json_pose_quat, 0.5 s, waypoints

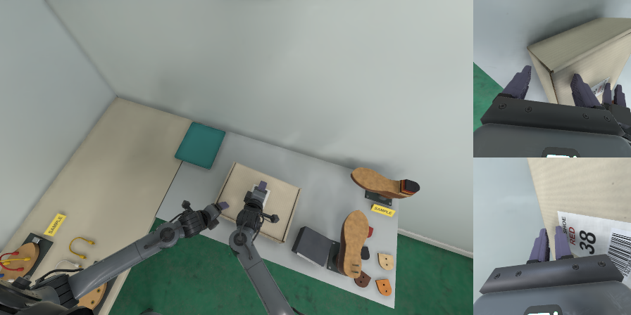R 488 4 936, 82 -5 -57, -57 4 -82, 16. L 332 141 899, 45 -24 -86, 76 -41 51, 76. Base. Head 20 66. Camera 216 20 1793, 38 14 -91, 34 -94 0
{"right": {"position": [0.488, 0.004, 0.936], "rotation": [0.318, -0.605, 0.646, -0.338], "gripper": 0.016}, "left": {"position": [0.332, 0.141, 0.899], "rotation": [0.225, 0.828, 0.495, 0.136], "gripper": 0.076}, "base": [0.000, 0.000, 0.000], "head": [0.349, 1.150]}

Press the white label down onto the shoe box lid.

{"right": {"position": [0.475, 0.004, 0.934], "rotation": [0.318, -0.606, 0.646, -0.337]}, "left": {"position": [0.330, 0.140, 0.895], "rotation": [0.220, 0.830, 0.496, 0.131]}}
